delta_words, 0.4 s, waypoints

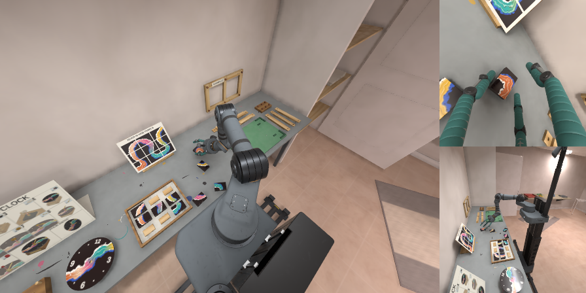R -157 890 697, -61 65 45, -52 -76 39, 83. Base. Head -41 52. Camera 947, 0 78 62, 100 0 0

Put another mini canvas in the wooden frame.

R left 6 down 19 away 6 tipaway 0 close 10 B500500500 E501500
